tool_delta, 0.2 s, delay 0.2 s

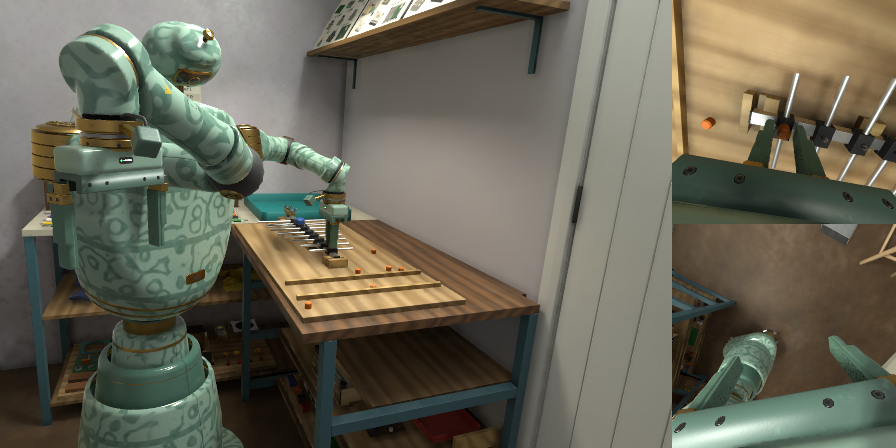R -259 169 540, 0 100 0, -47 0 -89, 110. L 7 365 1317, 0 100 0, -38 0 93, 25. Base. Camera 440, 1 23 97, 100 -6 0

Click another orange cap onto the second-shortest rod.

R500500500 L518456466500500501505 B500500500
